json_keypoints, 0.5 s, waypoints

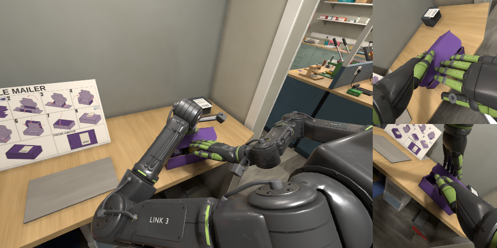R 353 117 965, 19 18 -97, 91 33 24, 30, tips 56 104 74, 27 143 97, 4 154 102, -18 145 97, -40 123 85. L 431 165 1000, -15 -3 -99, -94 32 14, 31, tips 55 -104 74, 27 -146 94, 4 -154 101, -18 -145 97, -39 -123 85. Base. Camera 8 404 1454, 73 -37 -58, -39 -91 10
{"right": {"points": [330.0, 95.3, 1080.9, 330.1, 108.4, 959.0, 375.4, 124.6, 970.9], "thumb": [55.7, 104.0, 74.3], "index": [26.9, 143.4, 96.9], "middle": [3.8, 153.6, 102.0], "ring": [-17.9, 144.7, 97.2], "little": [-40.1, 122.6, 85.1]}, "left": {"points": [449.4, 168.9, 1118.6, 407.0, 173.5, 1003.6, 454.8, 157.4, 996.6], "thumb": [55.4, -104.2, 74.1], "index": [26.9, -146.4, 93.6], "middle": [4.2, -154.0, 101.2], "ring": [-17.7, -145.1, 97.4], "little": [-39.4, -122.7, 85.3]}, "base": [0.0, 0.0, 0.000]}

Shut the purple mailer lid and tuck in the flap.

{"right": {"points": [342.4, 95.3, 1058.4, 342.7, 108.7, 936.6, 388.1, 124.9, 948.6], "thumb": [55.7, 104.3, 74.5], "index": [26.8, 142.8, 97.5], "middle": [4.8, 154.6, 101.0], "ring": [-18.1, 144.8, 97.0], "little": [-39.7, 122.6, 85.8]}, "left": {"points": [449.3, 168.8, 1118.2, 407.9, 173.1, 1003.2, 453.2, 157.8, 996.4], "thumb": [55.4, -104.5, 74.2], "index": [27.3, -141.7, 97.1], "middle": [4.3, -153.0, 102.0], "ring": [-17.5, -145.4, 97.2], "little": [-39.4, -122.8, 85.2]}}
